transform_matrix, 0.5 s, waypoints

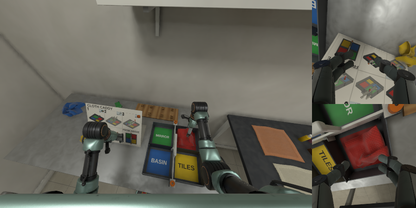R 481 -238 929, -10 3 -99, 90 -43 -11, 62, tips 0 -40 145, 12 38 147, -12 39 147. L 383 249 997, 21 0 -98, -17 98 -3, 44, tips 0 31 145, 12 -30 147, -12 -30 146. Base. Head 0 49. Camera 131 0 1620, 66 0 -75, 0 -100 0
right matrix: 0.427 0.898 -0.104 0.481 0.904 -0.427 0.029 -0.238 -0.018 -0.107 -0.994 0.929; gripper: 0.062; thumb: 0.000 -0.040 0.145; index: 0.012 0.038 0.147; middle: -0.012 0.039 0.147
left matrix: -0.963 -0.171 0.209 0.383 -0.174 0.985 0.002 0.249 -0.206 -0.035 -0.978 0.997; gripper: 0.044; thumb: 0.000 0.031 0.145; index: 0.012 -0.030 0.147; middle: -0.012 -0.030 0.146
base: 0.000 0.000 0.000
head: 0.000 0.849

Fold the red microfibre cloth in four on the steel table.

right matrix: 0.731 0.680 -0.054 0.467 0.682 -0.731 0.020 -0.238 -0.026 -0.051 -0.998 0.916; gripper: 0.064; thumb: 0.000 -0.041 0.145; index: 0.012 0.040 0.147; middle: -0.012 0.040 0.147
left matrix: -0.963 -0.171 0.209 0.384 -0.174 0.985 0.002 0.249 -0.206 -0.035 -0.978 0.997; index: 0.012 -0.030 0.146
